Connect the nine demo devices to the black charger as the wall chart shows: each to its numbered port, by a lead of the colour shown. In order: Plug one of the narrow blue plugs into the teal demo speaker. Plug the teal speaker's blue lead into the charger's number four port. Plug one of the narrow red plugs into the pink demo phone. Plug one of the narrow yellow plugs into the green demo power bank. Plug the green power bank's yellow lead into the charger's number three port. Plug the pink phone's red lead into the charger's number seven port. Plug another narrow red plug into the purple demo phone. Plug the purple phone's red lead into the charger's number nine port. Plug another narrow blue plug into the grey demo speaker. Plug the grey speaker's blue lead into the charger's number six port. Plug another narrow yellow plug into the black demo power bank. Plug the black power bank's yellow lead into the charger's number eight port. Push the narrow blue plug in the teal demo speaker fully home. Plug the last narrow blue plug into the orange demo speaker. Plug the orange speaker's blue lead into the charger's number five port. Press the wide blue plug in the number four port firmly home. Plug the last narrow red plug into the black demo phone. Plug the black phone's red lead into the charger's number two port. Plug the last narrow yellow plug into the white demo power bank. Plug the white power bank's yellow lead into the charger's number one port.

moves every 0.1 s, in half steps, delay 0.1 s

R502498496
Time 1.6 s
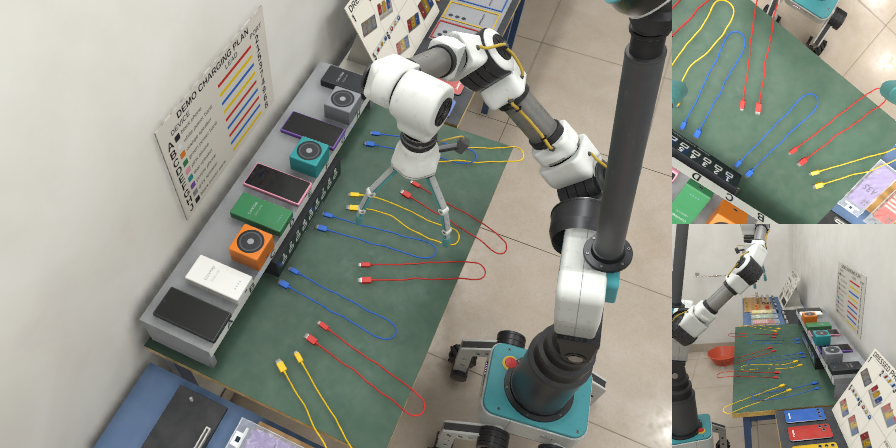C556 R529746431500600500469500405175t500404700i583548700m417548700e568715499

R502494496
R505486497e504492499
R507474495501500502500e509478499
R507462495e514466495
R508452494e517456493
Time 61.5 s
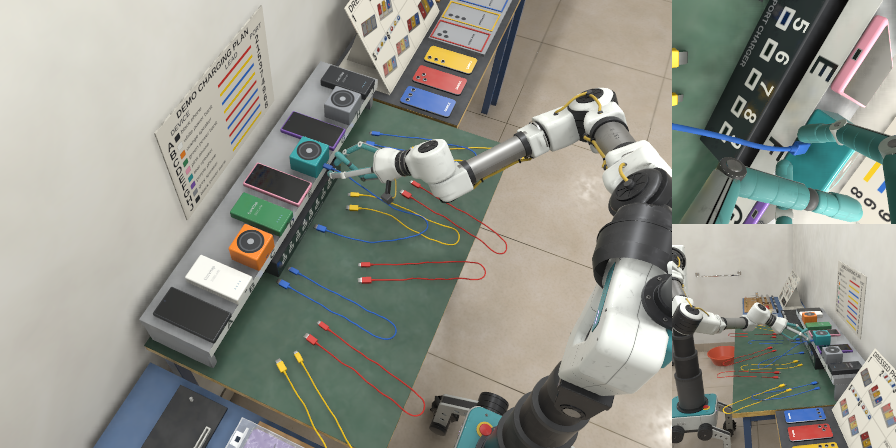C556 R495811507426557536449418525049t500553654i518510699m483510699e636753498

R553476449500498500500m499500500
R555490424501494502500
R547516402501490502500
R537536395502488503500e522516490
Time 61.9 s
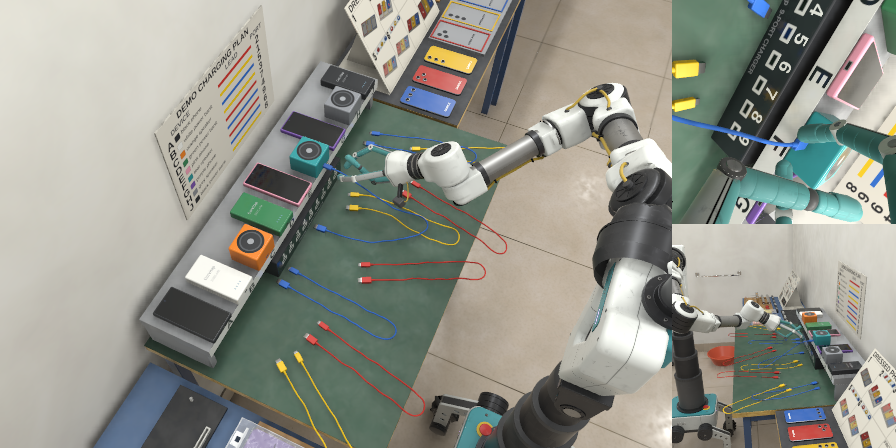C556 R503809498425557534448418524050t500553654i518510699m483510699e643751497

R529546393502486503500e514528485
R524546401502488503500e510532483
R520536419501490502500
R516526438499492503500
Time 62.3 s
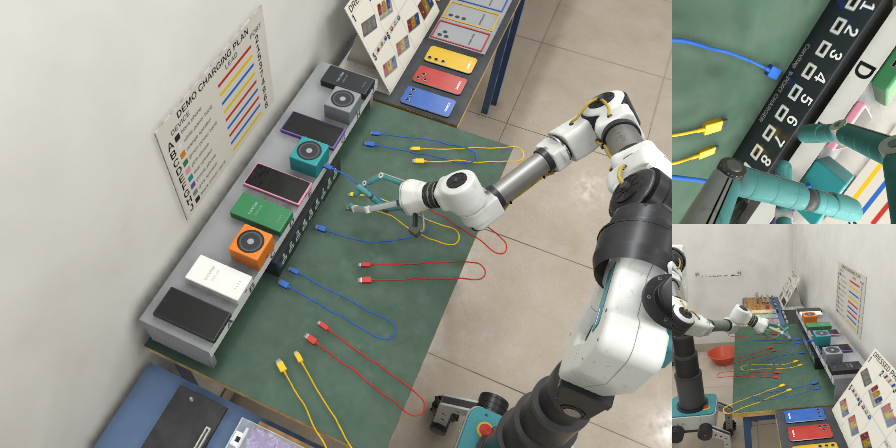C556 R508816481422555529448417519050t500553654i518510699m482510699e644757495

R510512464
hold
hold
R501498497
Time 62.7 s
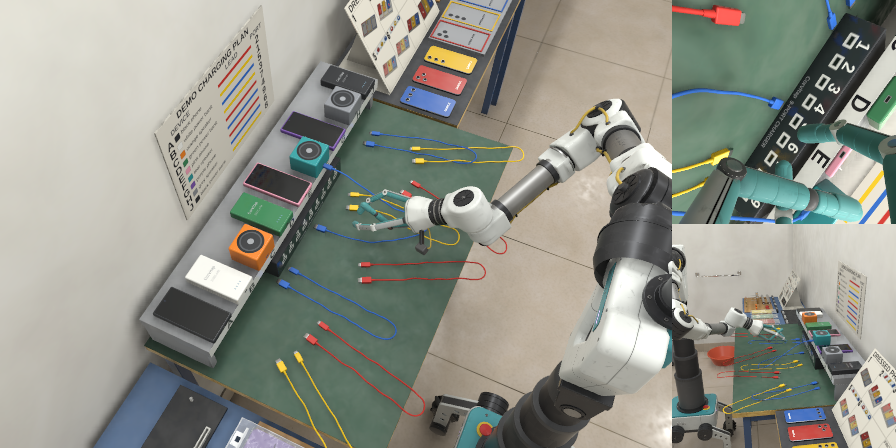C556 R509819475421554527449416518050t500553654i518510699m482510699e645759494

hold
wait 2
R484512501502502499500
R466526504502506499500
R448542506500508500500
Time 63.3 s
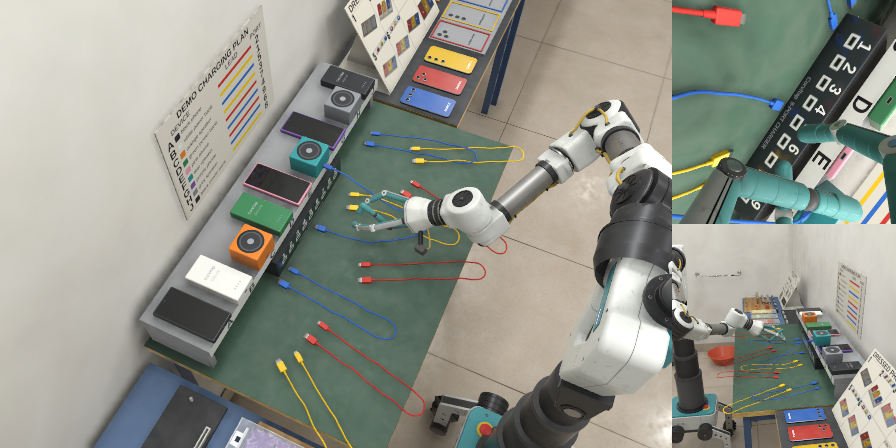C556 R507821475421555528449416518050t500553654i518510699m482510699e643761493

R441548509500510500500
R440548512500510500500
R443546512500508500500
R449544513e456532482
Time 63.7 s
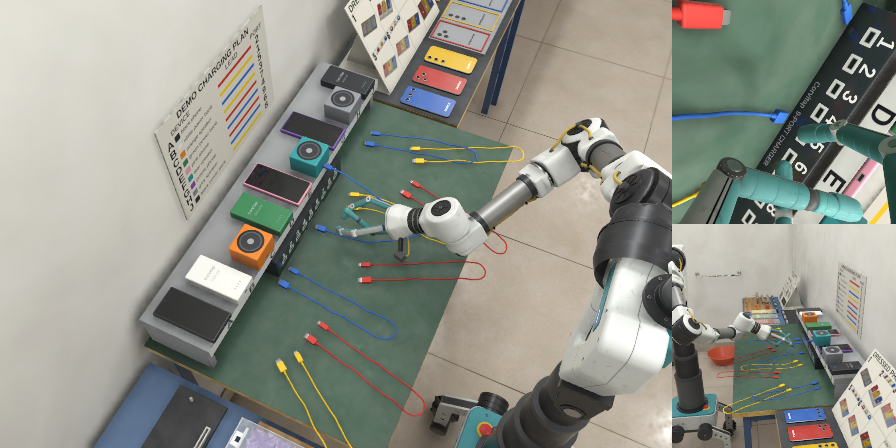C556 R497830478423555532450416521050t500553654i518510699m482510699e634771488

R454540514e461524485
R459538514e467520487
R465534512e471518486
R477530509e480514489
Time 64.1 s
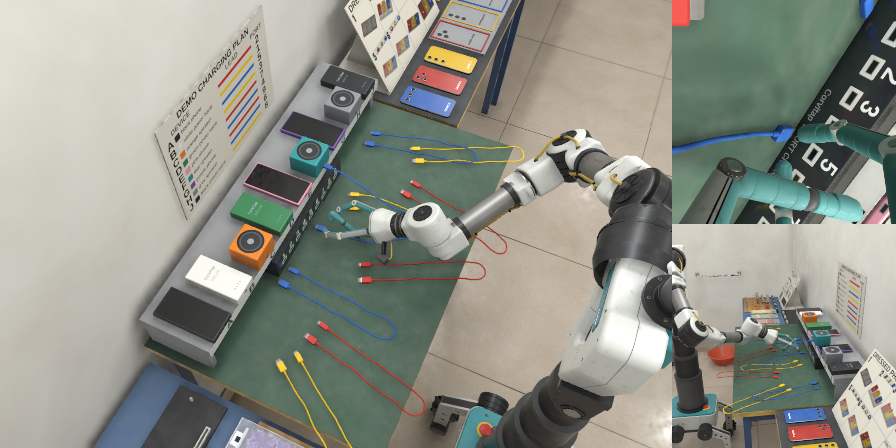C556 R489837481423555533450416522050t500553654i518510699m482510699e627775485

R486524505
R494514502
hold
hold
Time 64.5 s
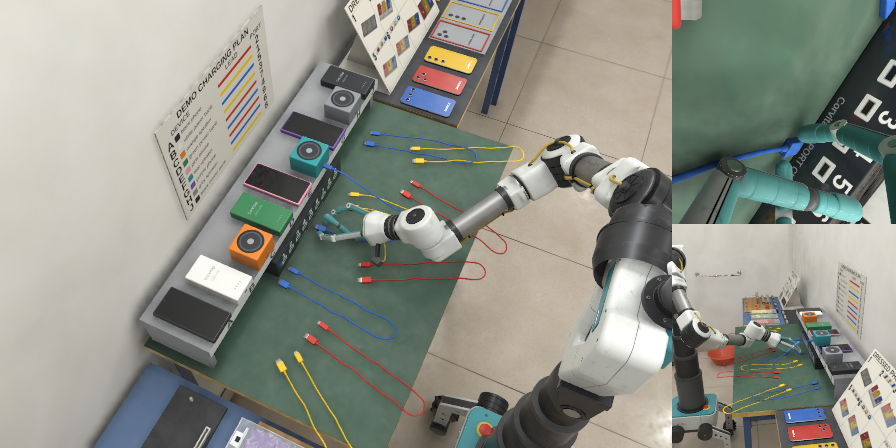C556 R487841482423555533450416522050t500553654i518510699m482510699e625777484

hold
Ri492496500m508496500
hold
hold
Ri494497500m506497500
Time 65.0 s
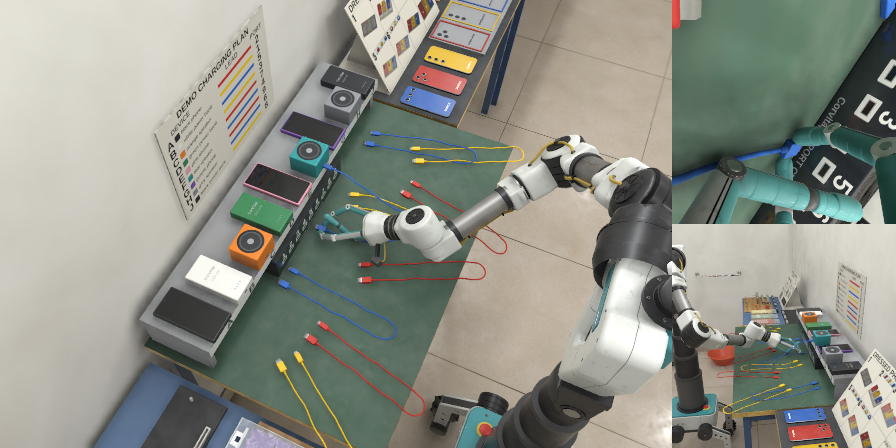C556 R487841482423555533450416522043t500553654i513507700m487507700e625777484

Ri491495499m509495499
Ri490495498m510495498
Ri487494496m513494496
Ri486494495m514495495
Ri486495495
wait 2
R505486497
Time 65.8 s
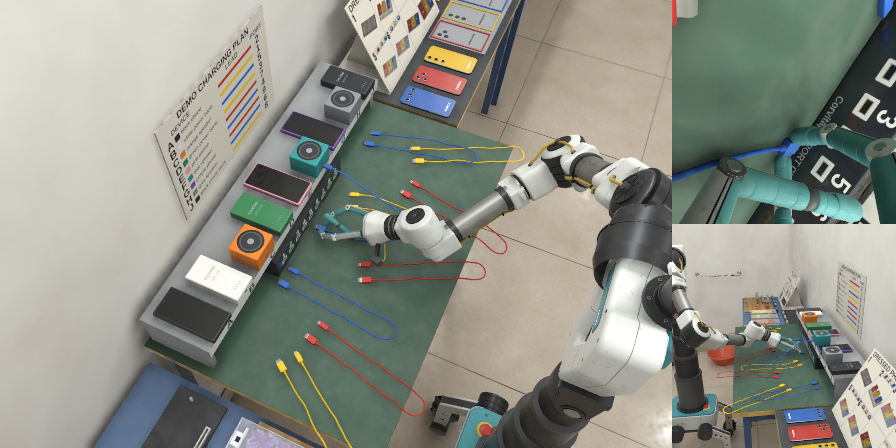C556 R487840482423554533450416521041t500553654i512506701m488506701e625777484

R510470490
R520452476500502500500
R526444463501504502500
R507452454502506499500
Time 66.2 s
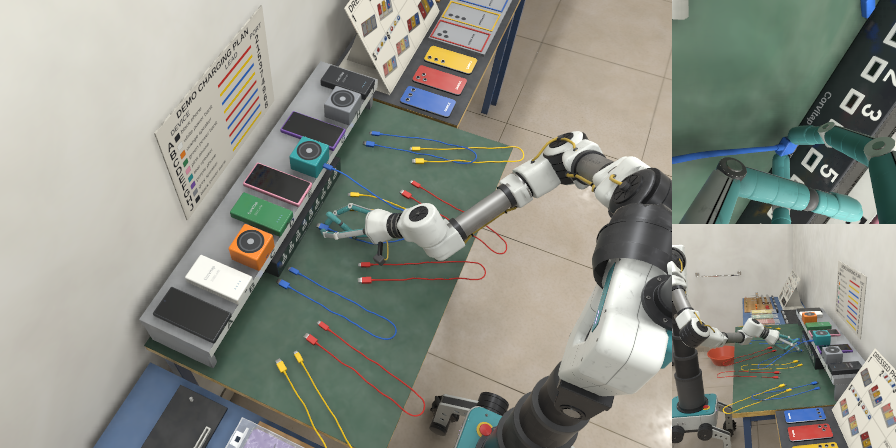C556 R490834479423554533450416522040t500553654i512504701m488504700e627775486

R481468458502508499500e468514488
R463490474e457516483
R461508493500504500500e465512488
R476512504
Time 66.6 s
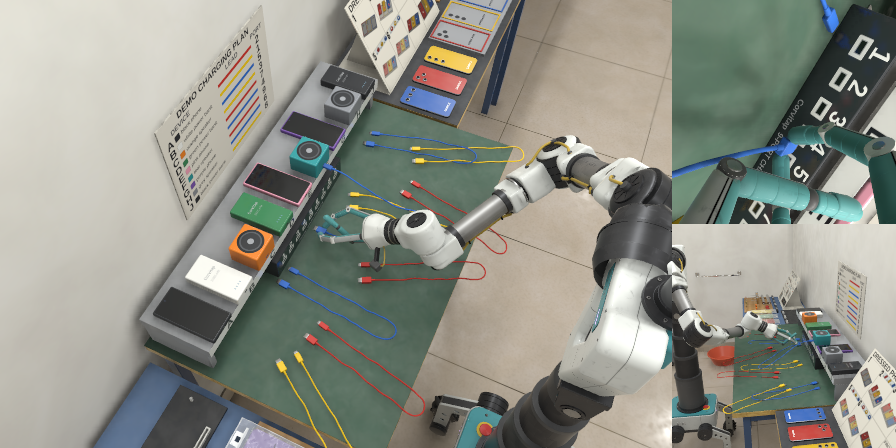C556 R485831475425555536450416523040t500553654i512504701m488504701e622777483

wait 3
R501496497
hold
R498496497
R492494498500502500500
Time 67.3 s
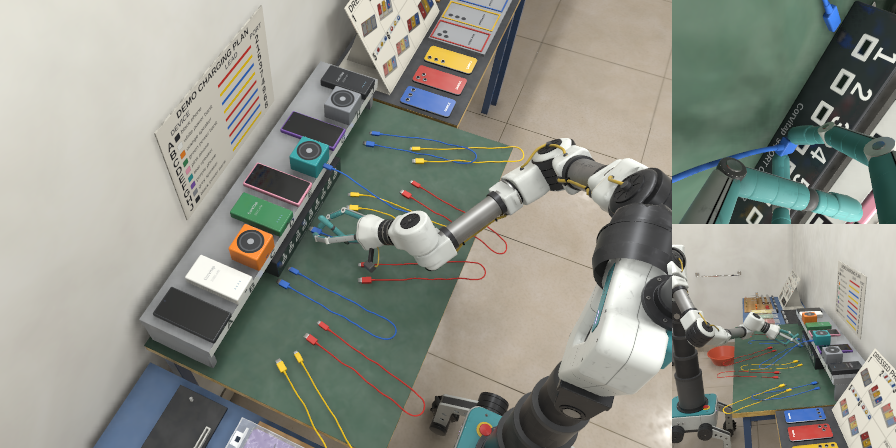C556 R484832475425555536451416524040t500553654i512504701m488504701e620778483

R487494499499504498500
R486494500499506498500
R488496501501504497500
R492498503
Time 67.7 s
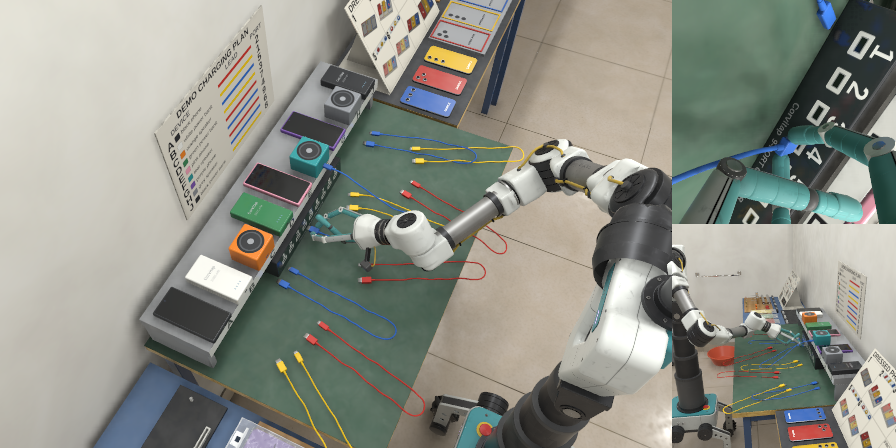C556 R482832476426555538451417525040t500553654i512504701m488504701e617779482

R495498503
R495498503
R492498503
R491496504
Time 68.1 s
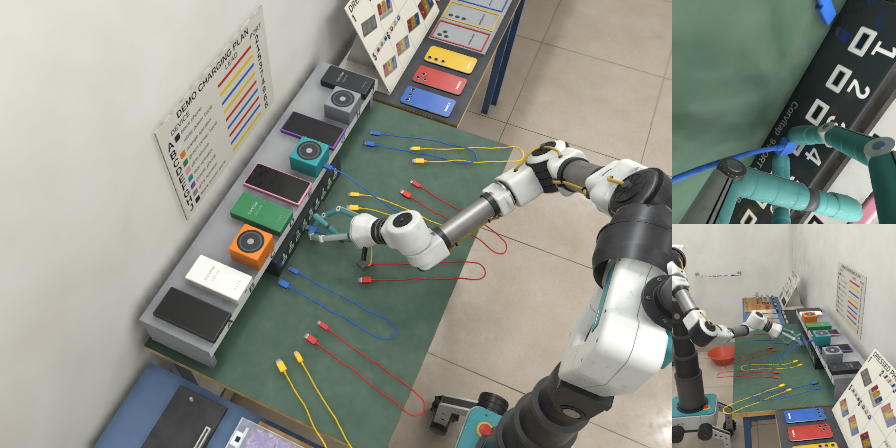C556 R481832477427556538450417525040t500553654i512503700m488504700e616779482

R489496505
R489496505
R489496505
hold
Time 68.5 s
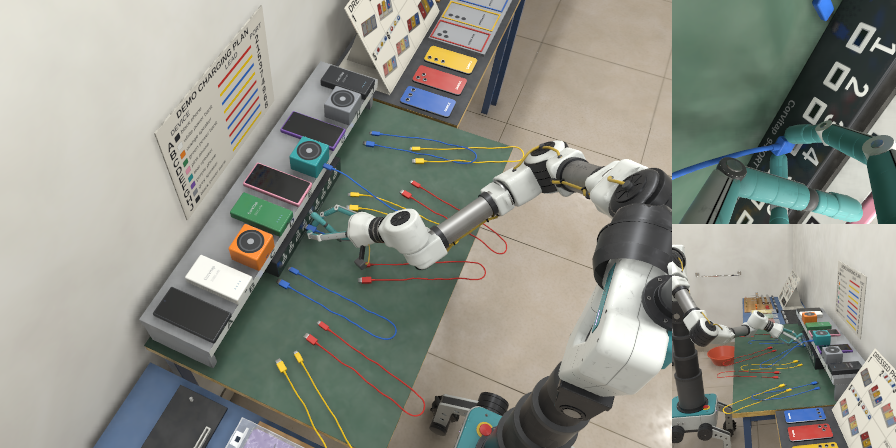C556 R479832478426556538450417525039t500553654i511500699m488501700e615778482

R496498501
R502500496
R505500494
hold
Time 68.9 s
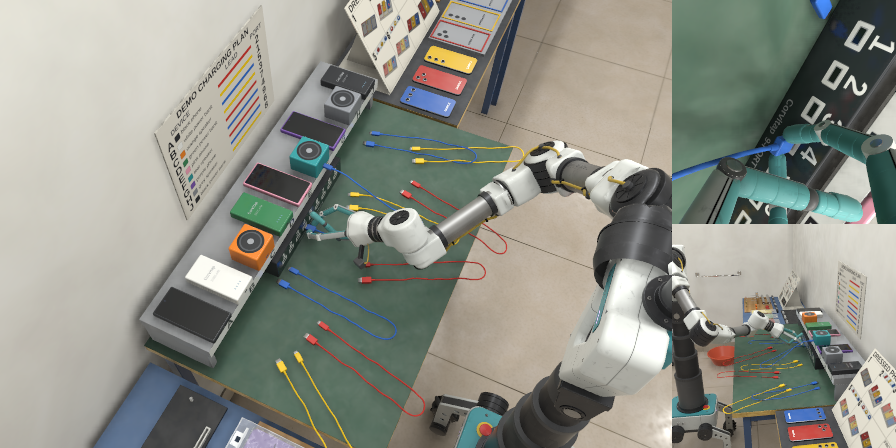C556 R479832477426556538450417525039t500553654i511500699m487501700e616779482

hold
hold
Ri507504500m495503500
Ri507504499m492504500
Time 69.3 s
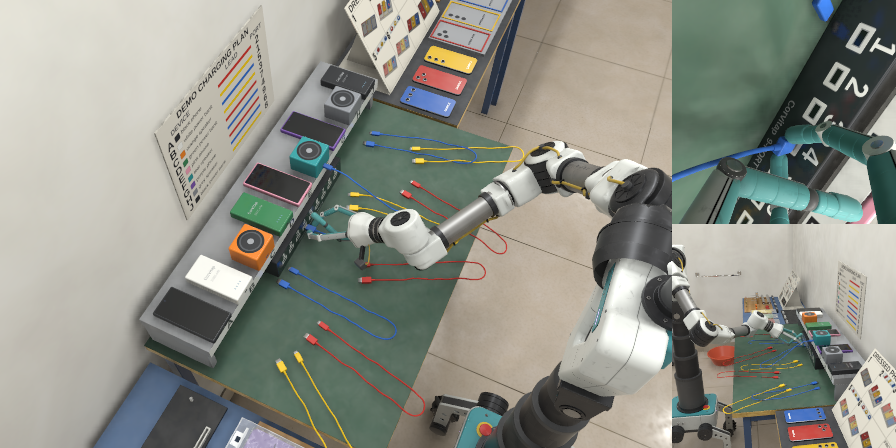C556 R480832477426556538450417525040t500553654i512502700m487503700e616779482

Rm493504499
Ri504503500m497503500
Ri499503500m502502500
Rm504502500
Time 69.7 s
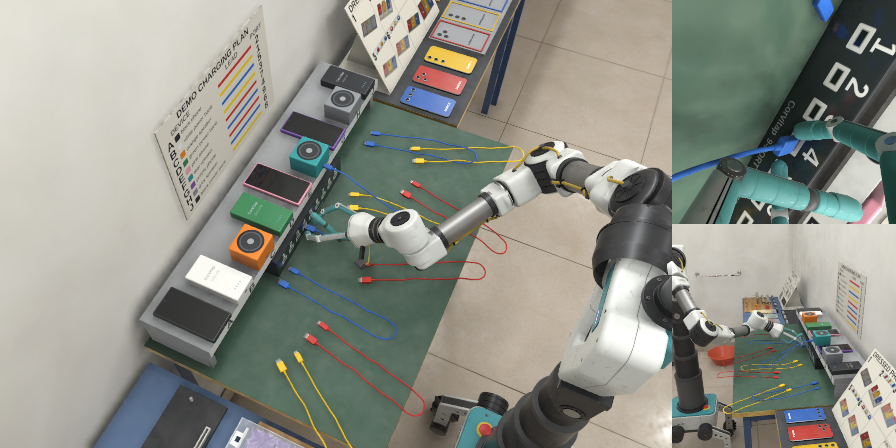C556 R480832477426556538450417525049t500553654i518507699m481507700e616779482

Ri497502500
hold
hold
R508498494499498498500
R517500493499496498500
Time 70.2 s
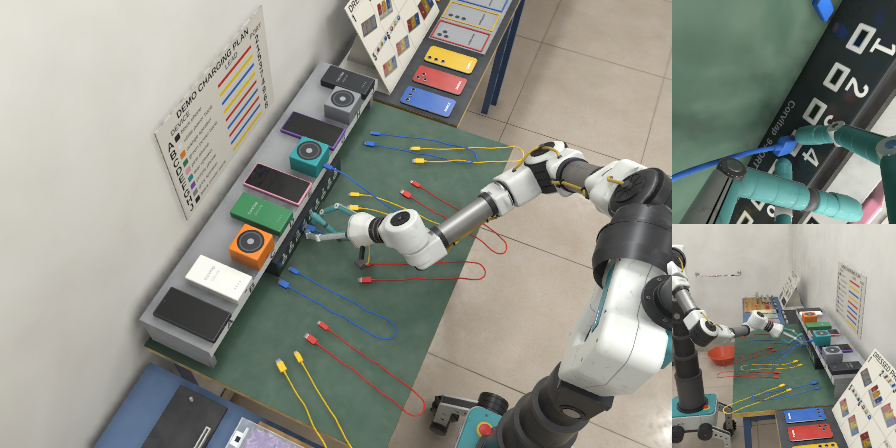C556 R480832477427556538450417525047t500553654i515509699m484509700e616779482

R520504491499494498500
R517506493499494498500
R511504495
R505502497
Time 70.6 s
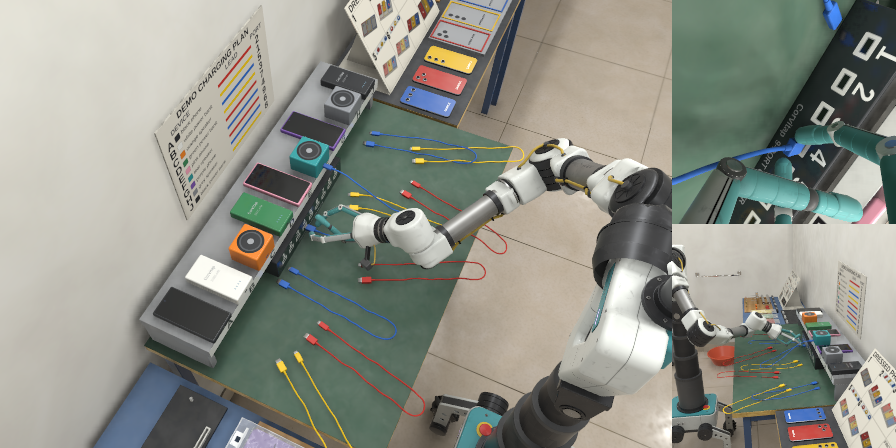C556 R483833476426557535448418524047t500553654i515509699m484509700e619778483

hold
hold
Ri496498500m503499501
Ri494497499m507497498
Ri494497499m507496498
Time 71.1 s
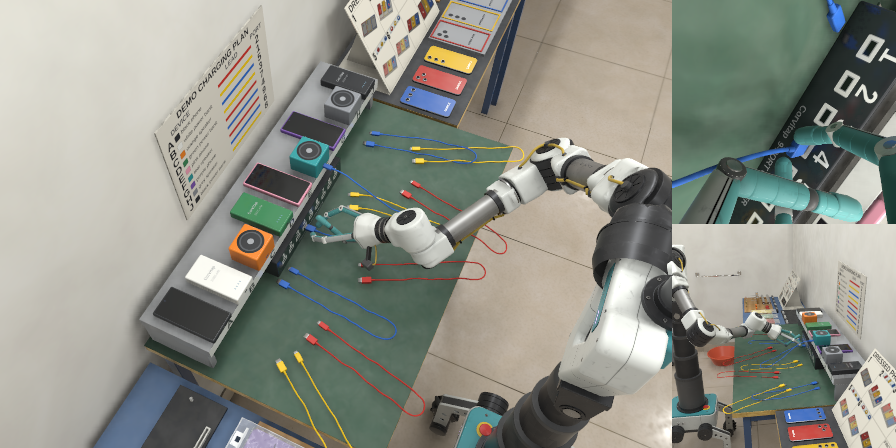C556 R483834476426557535448418524043t500553654i512507699m487507700e619778483

Ri494497498m507496497
Ri493497498m508497497
hold
hold
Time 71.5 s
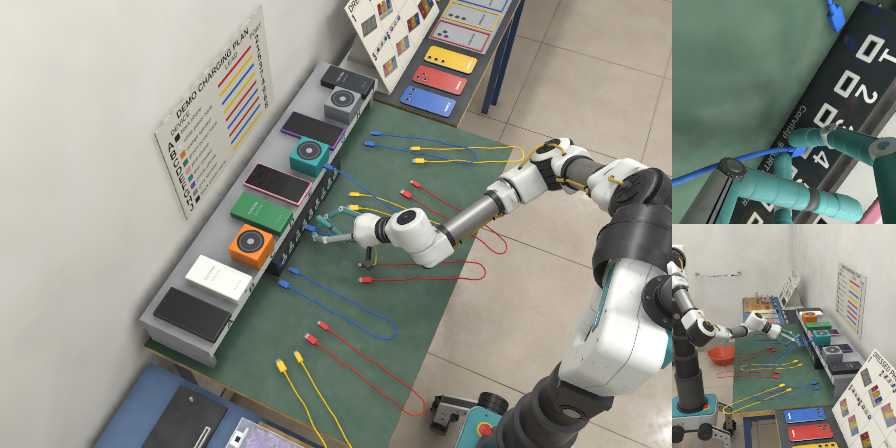C556 R483834476426557535448418524038t500553654i511505698m490504698e619778483

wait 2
R497496499
R494494502500502500500
R489492502m507499498
R486490505i494501499m507501499
R486490507i495502499m506502499
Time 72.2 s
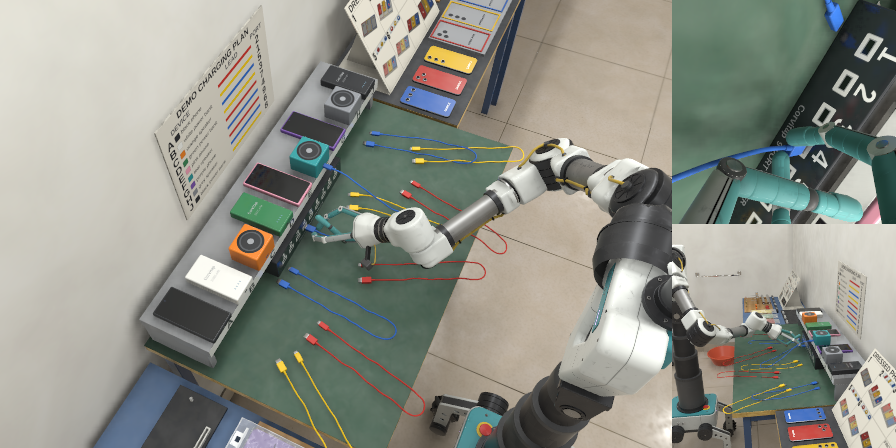C556 R482833476426558535448418525037t500553654i511502698m490502697e618778483

R482490510i496504500m506505500e487490506
R481490511
R481490511
R484492509
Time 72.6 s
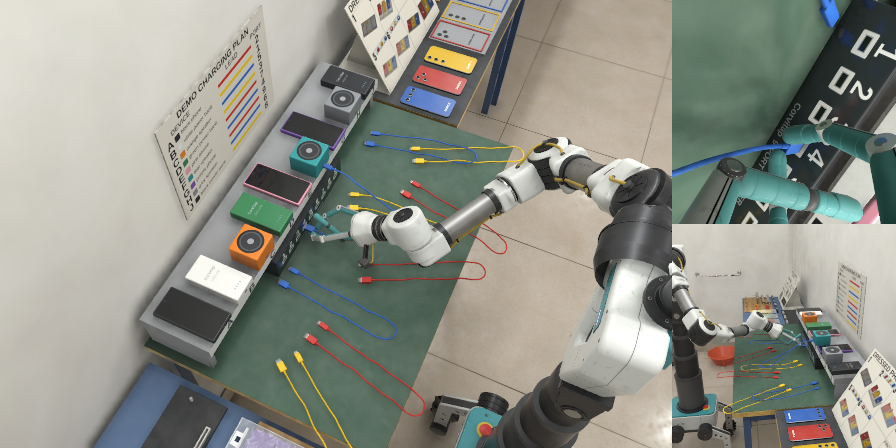C556 R481832477426558535448418525037t500553654i511499697m490500697e617777483

hold
hold
hold
R494496502
R501500497
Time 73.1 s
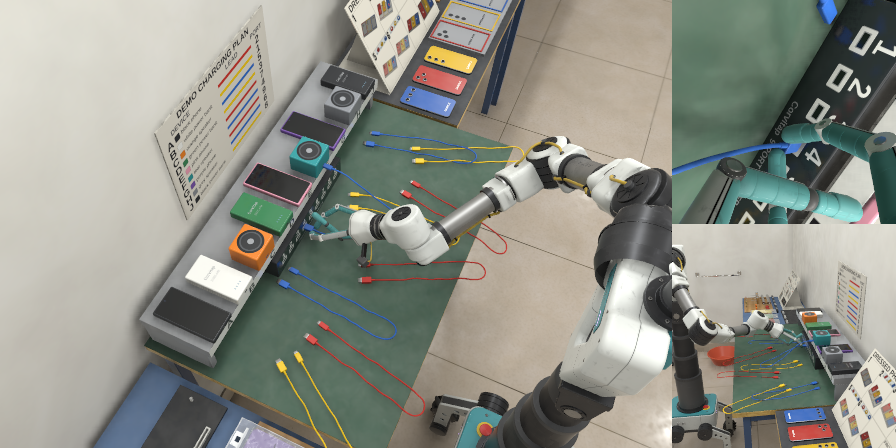C556 R480832477427558535448419525037t500553654i511498697m490499697e616777483

R507502495
R512504492
hold
hold
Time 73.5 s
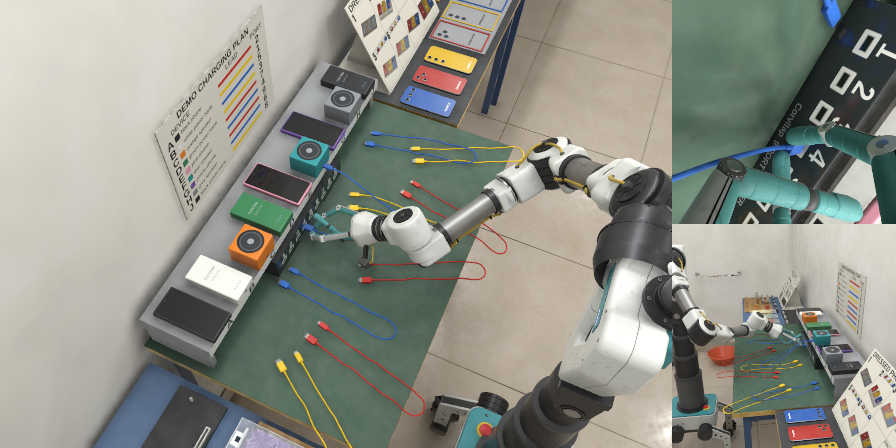C556 R482833477426558536448418525038t500553654i511505699m490505699e618777483

hold
Ri495501499m506501499
Ri495502499m506502499
R502496496
R503496498i495502499m506502499
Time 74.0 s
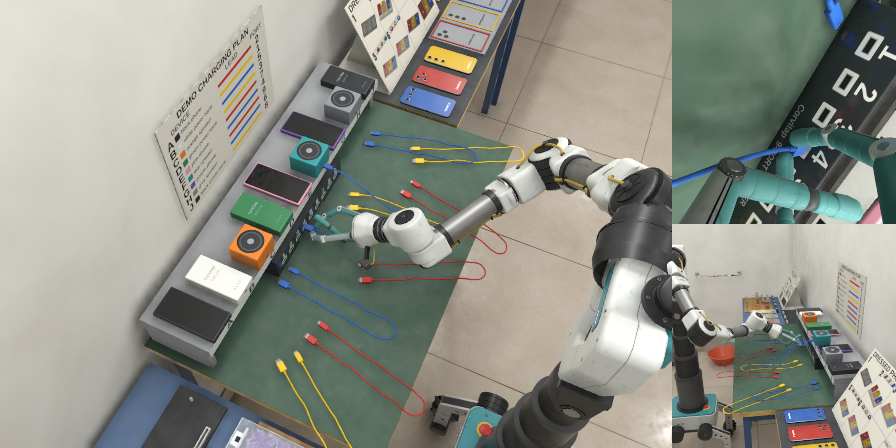C556 R482833476426557536448418525039t500553654i511506699m490507699e618777483

hold
hold
R501496497
hold
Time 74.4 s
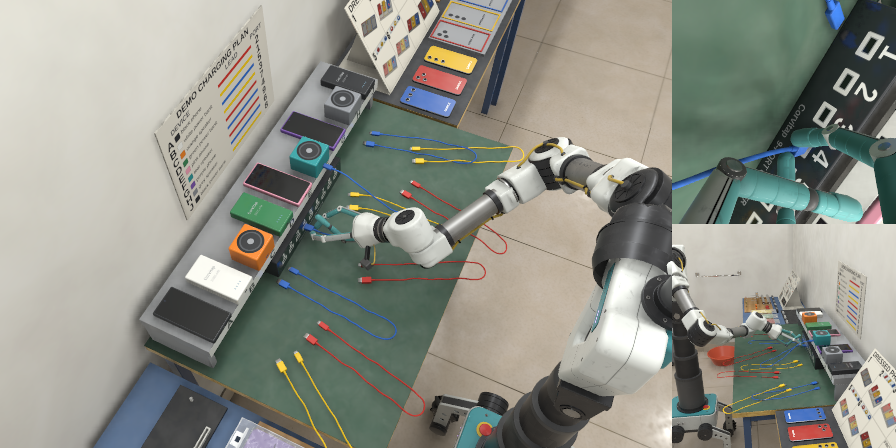C556 R482833476426557536448418525040t500553654i511507699m491508699e618777483

hold
Ri507504500m493504500
Rm494504499
Ri508504500m494503499
Ri502501500m496501500
Ri499499500m498500501
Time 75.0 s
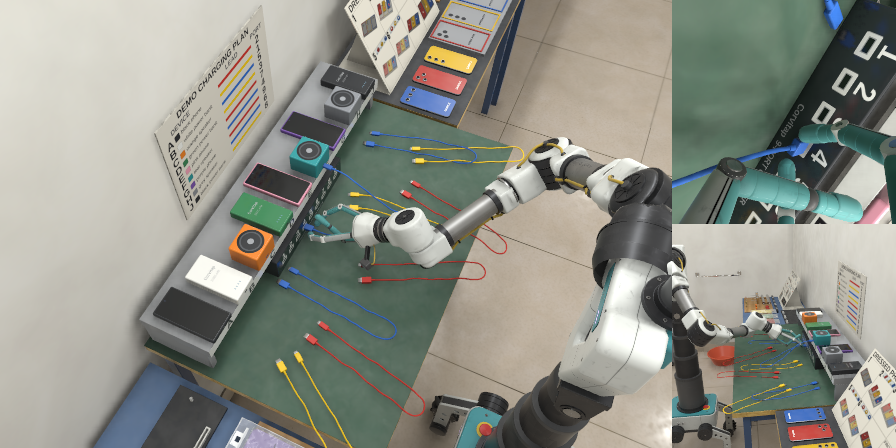C556 R482833476426557536448418525051t500553654i519511699m484511699e618777483

Rm499499501
hold
Rm500499500
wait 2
R518484490
R538472481500498500500
R565466468501490502500
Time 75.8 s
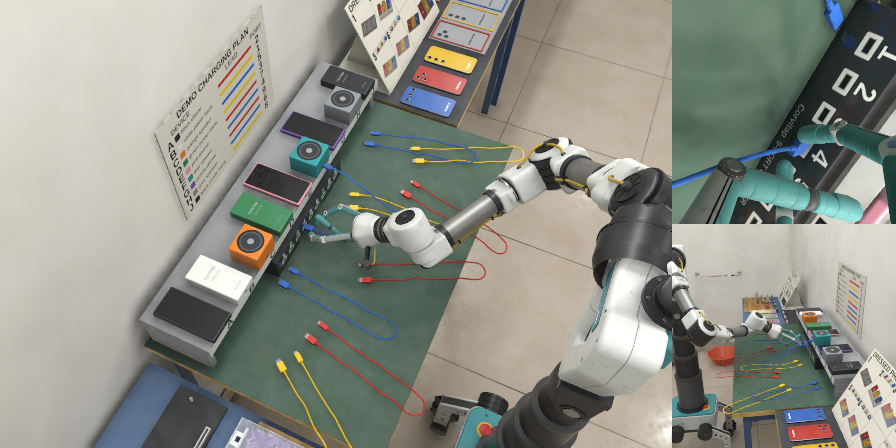C556 R483832476426557536448418525049t500553654i517510699m483510699e620777484

R585472458501482502500e579460533
R595484452501470502500
R599496449499462503500
R599502449499458503500
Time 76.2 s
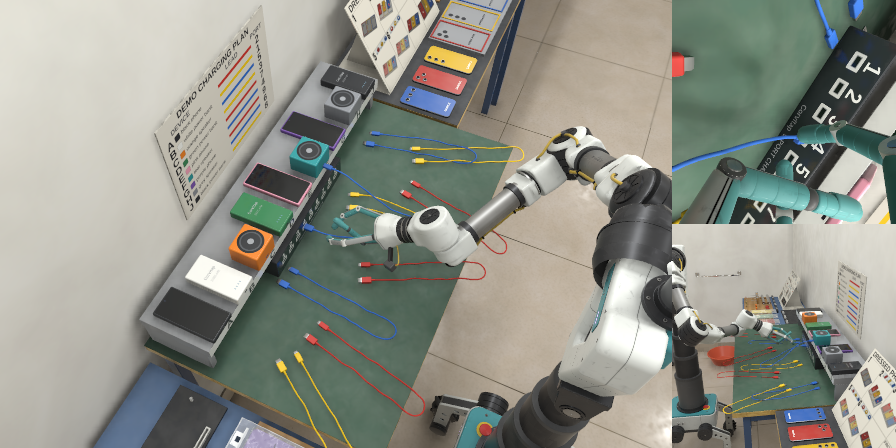C556 R497828468422556527446417518049t500553654i517510699m483510699e635769489

R599506449499458503500
R594504453501460504500
R583504458501462504500e572434516
R566504465501470502500
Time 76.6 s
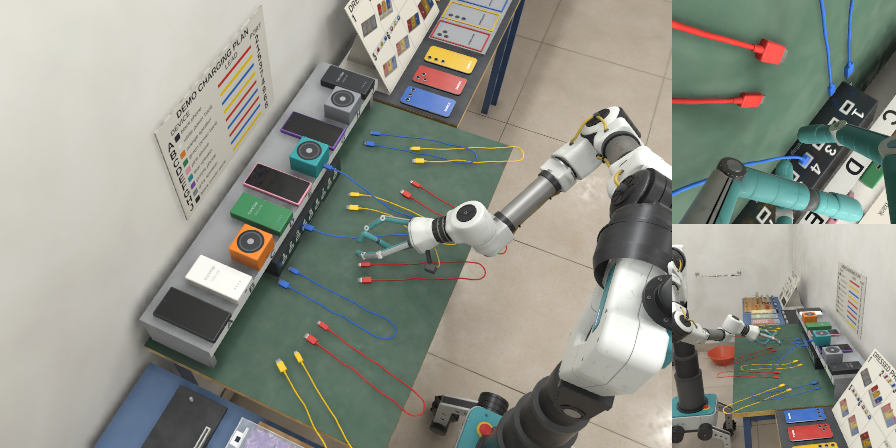C556 R513829459417555507445416505049t500553654i517510699m483510699e650759492

R547504473500478500500
R526502482
R512498492500494500500
hold
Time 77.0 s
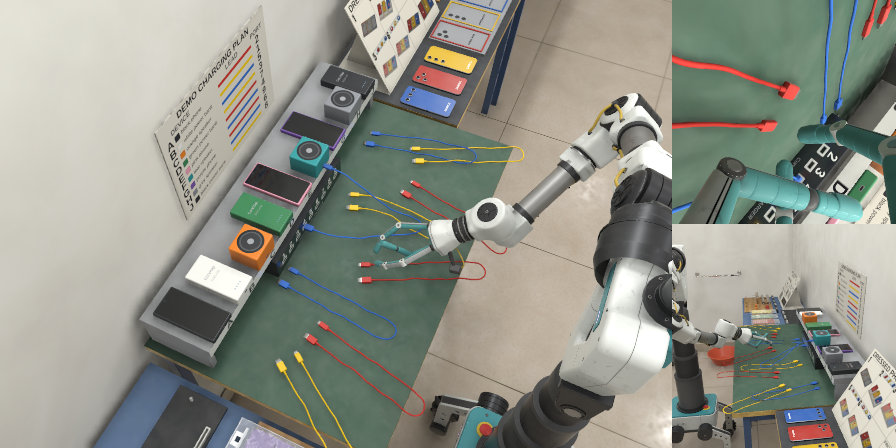C556 R521830454416554497446416498049t500553654i517510699m483510699e654754493

hold
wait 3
R498496497
R496496498
hold
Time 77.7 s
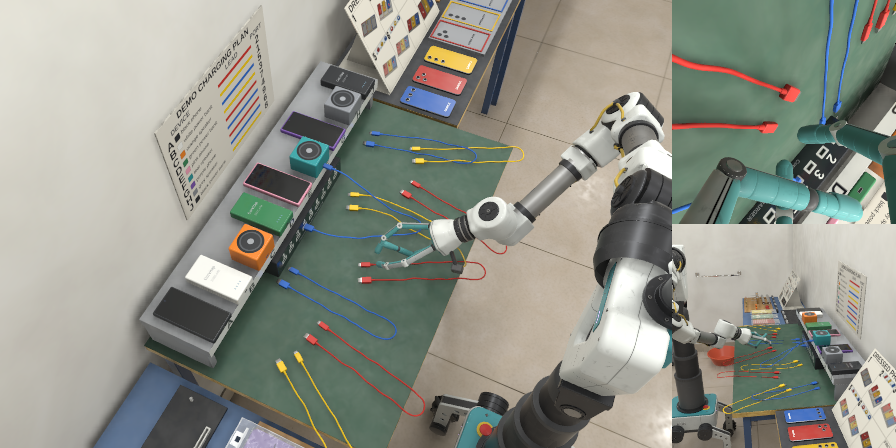C556 R521830454416555497446416498049t500553654i517510699m483510699e654754493

hold
hold
R492518506
R483536511500502500500
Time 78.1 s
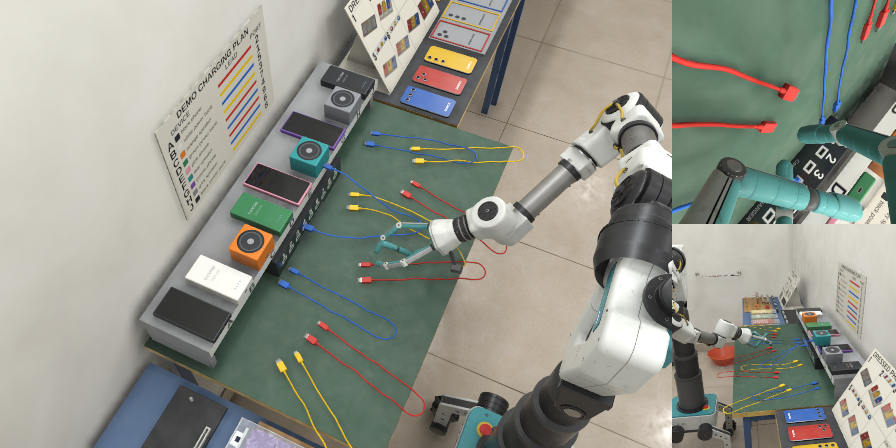C556 R521831455416554497446416498049t500553654i517510699m483510699e654754493

R474546511
R467542505
R473534499
R481526496
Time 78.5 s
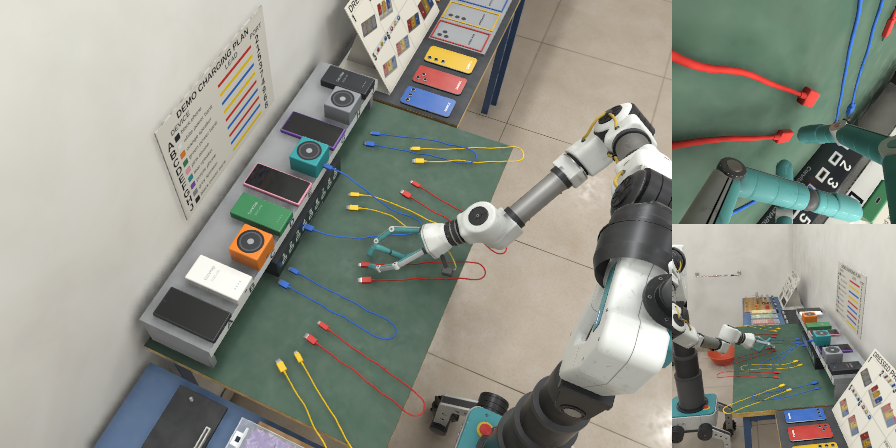C556 R516838456416554497446416498049t500553654i517510699m483510699e651762491

hold
hold
R501500497
hold
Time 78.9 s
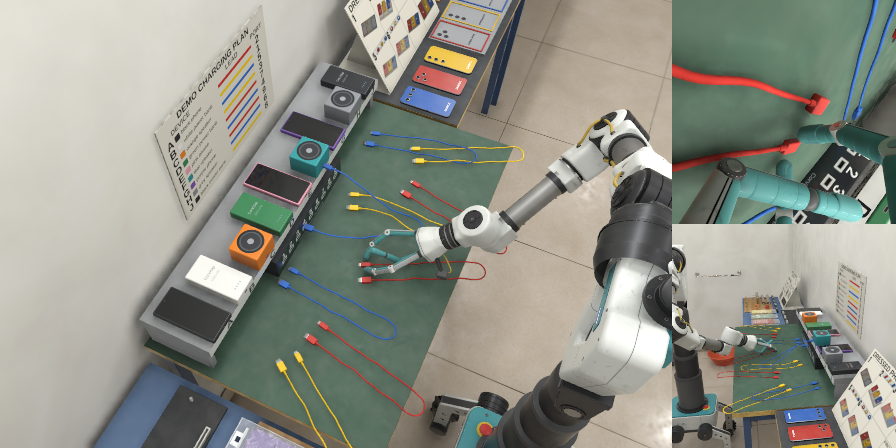C556 R515841456416554498446416498049t500553654i517510699m483510699e650763490

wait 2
Ri496497501m504497501
hold
Ri495497500m505497500
Ri494496499m507496499
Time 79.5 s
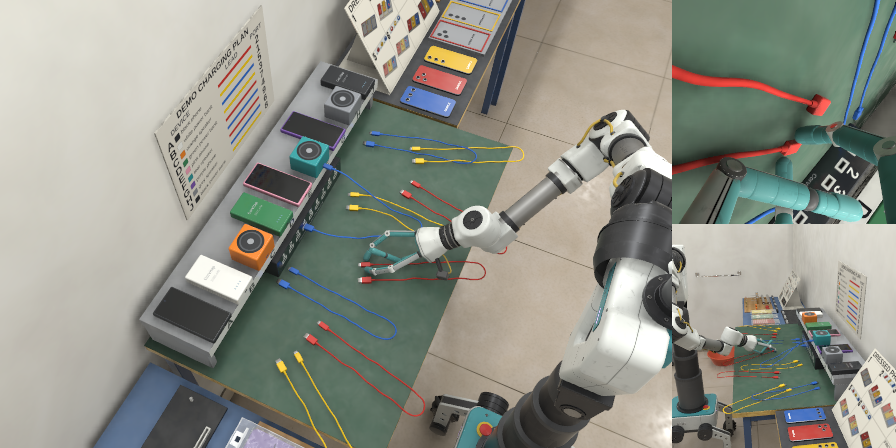C556 R515841456416555498446416498044t500553654i514508700m486508700e650763490

Ri494496499
Rm506496499
Ri494496500m507495499
Ri494496499m507495498
Ri492496498m509494497
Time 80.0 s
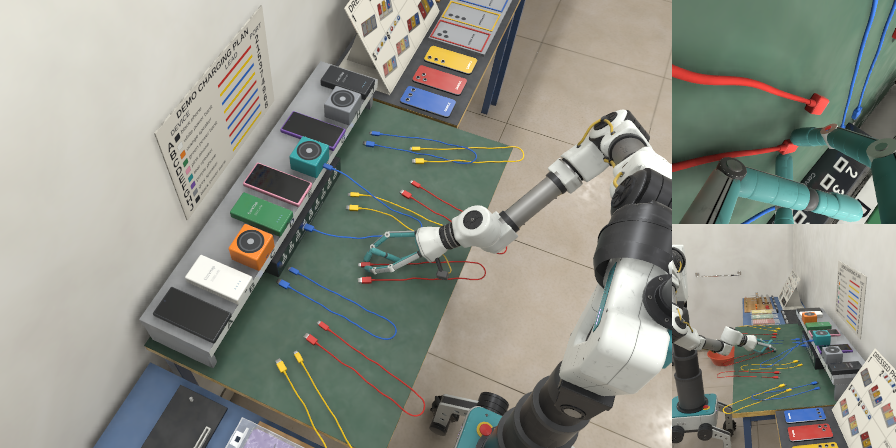C556 R515840456416554498446416498040t500553654i511506701m489506701e650763490

Ri490495496
Rm510494496
Ri490495496
Ri489496496
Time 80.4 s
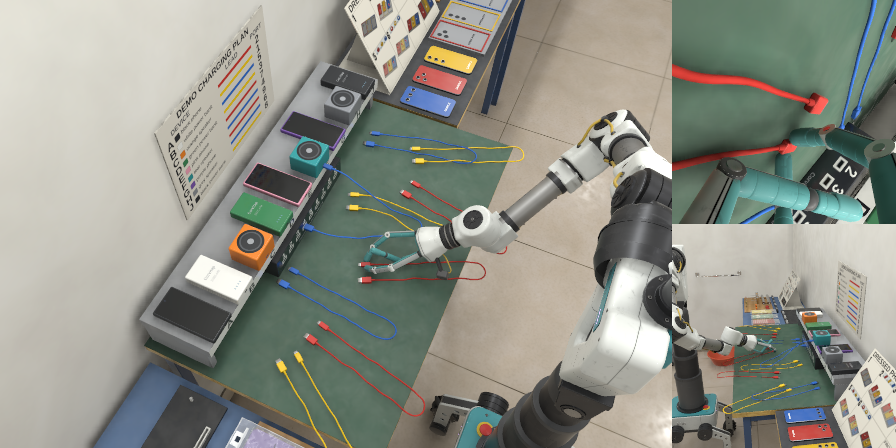C556 R515840456416554498446416498039t500553654i511506701m489506701e650763490

hold
R501494497i496499499m506497498
R501480497500500500500
R500472486
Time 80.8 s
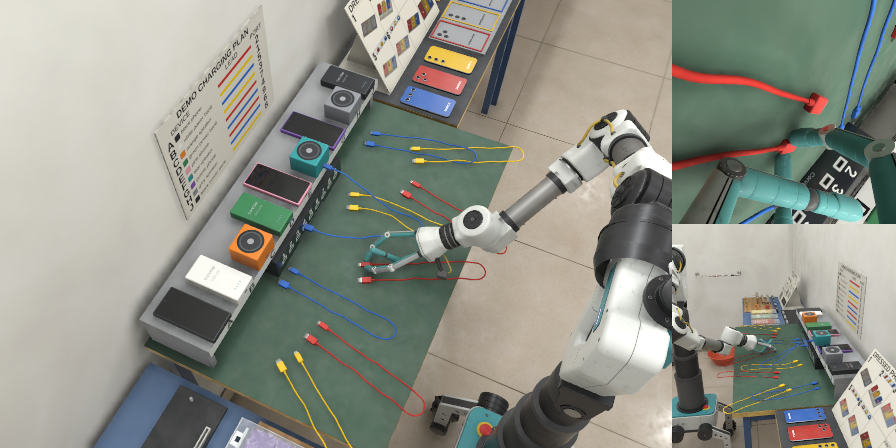C556 R515840456416554498446416498039t500553654i511505701m489505701e650763490

R501472466i495500499m506499498
R501482448
R501490441500498500500m505500499e488512496
R501500448
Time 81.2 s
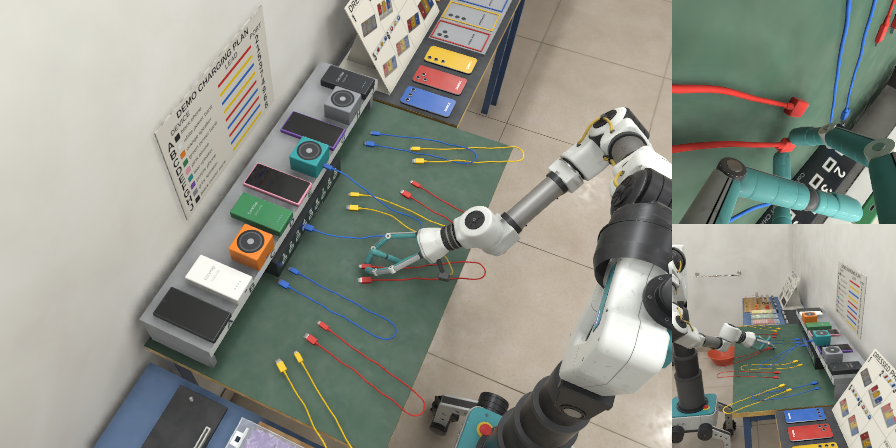C556 R515836451416554497446416498039t500553654i511505701m490504700e649764490

R501508466
R501512480
R502508492
hold
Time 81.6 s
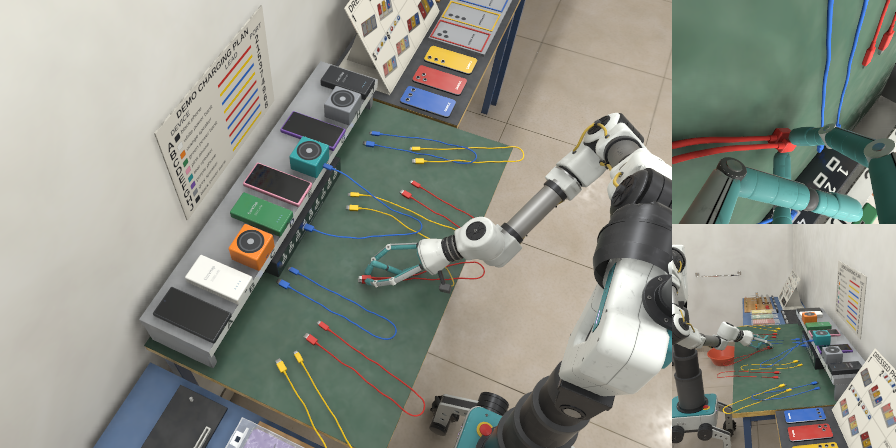C556 R515838445416554497446416498039t500553654i511505701m489504701e648766489

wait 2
Ri503502500m497501499
Rm498501499
Rm497501499
Rm497502500
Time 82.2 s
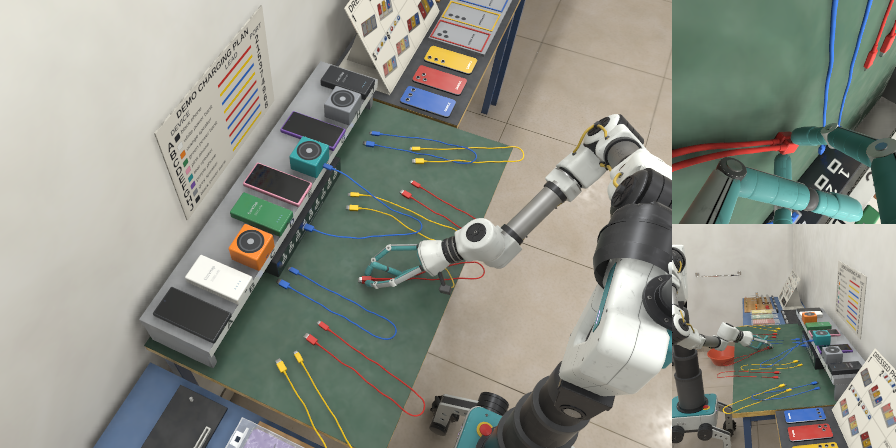C556 R515838445416554497446416498042t500553654i514507701m487506700e648766489

Ri501501499
Ri501501499m499502500
hold
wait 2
R502496499501500497500
